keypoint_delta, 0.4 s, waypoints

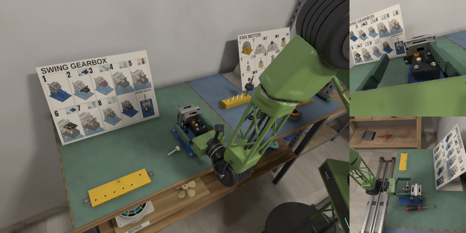R 102 565 591, -54 0 84, 84 0 54, 104. Base. Camera 680, 5 67 74, 100 -8 0

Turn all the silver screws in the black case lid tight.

R510500488500499500500501500 B500500500
